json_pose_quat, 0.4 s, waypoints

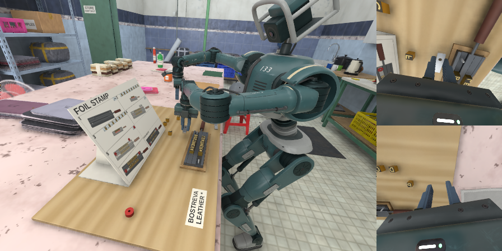R 452 -321 119, 0 0 -100, 0 -100 0, 32. L 412 -26 58, 1 0 -100, -97 26 -1, 17. Base. Camera 478 714 480, -9 -87 -48, -100 7 6
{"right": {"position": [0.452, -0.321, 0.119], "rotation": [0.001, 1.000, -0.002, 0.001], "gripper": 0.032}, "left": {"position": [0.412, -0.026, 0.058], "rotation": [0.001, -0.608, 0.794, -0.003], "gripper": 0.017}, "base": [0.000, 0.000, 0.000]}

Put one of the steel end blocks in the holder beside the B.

{"left": {"position": [0.418, -0.028, 0.032], "rotation": [0.002, -0.608, 0.794, -0.004], "gripper": 0.009}}
